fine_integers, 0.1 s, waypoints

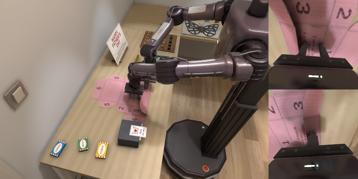R 459 -44 35, 0 0 -100, -100 0 0, 0. L 526 40 15, 1 -17 -99, 100 1 1, 40. Base. Camera 393 814 939, 12 -67 -74, -98 -20 2
45938,-4419,3473,-22262,22160,-15,0,52631,3977,1510,21158,21409,-1771,3978,0,0,0

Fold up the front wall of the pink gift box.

46315,-4499,1397,-22124,22262,85,0,52384,3962,389,21261,21421,-1838,3983,12,-14,0
